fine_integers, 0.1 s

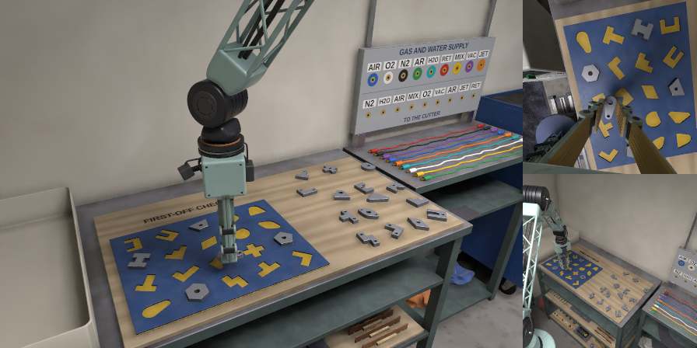R 420 -665 946, -2 0 -100, -37 -93 1, 31. Base. Camera 714 -21 1485, -45 -77 -45, -86 51 0
41979,-66540,94579,30753,-5987,-325,3050,0,0,0

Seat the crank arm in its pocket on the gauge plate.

48511,-65749,94579,31281,-2745,-39,2224,-9,4,-1
